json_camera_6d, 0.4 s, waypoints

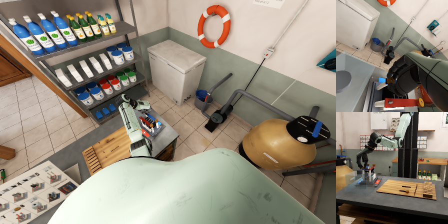R -193 -2 955, -1 57 82, 88 -38 27, 12, tips 14 40 147, 31 69 149, 9 73 149, -13 52 68. Base. Camera 940, 0 -58 -82
{"arm": {"position": [-0.193, -0.002, 0.955], "rotation": [-0.468, -0.725, 0.505, 0.884, -0.381, 0.273], "gripper": 0.012, "thumb": [0.014, 0.040, 0.147], "index": [0.031, 0.069, 0.149], "middle": [0.009, 0.073, 0.149], "ring": [-0.013, 0.052, 0.068]}, "base": [0.000, 0.000, 0.000]}

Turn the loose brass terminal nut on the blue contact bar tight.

{"arm": {"position": [-0.192, -0.001, 0.954], "rotation": [-0.149, -0.807, 0.571, 0.989, -0.124, 0.083], "gripper": 0.000, "thumb": [0.031, 0.071, 0.135], "index": [0.028, 0.055, 0.143], "middle": [0.007, 0.055, 0.142], "ring": [-0.013, 0.051, 0.067]}, "base": [0.000, 0.000, -0.001]}
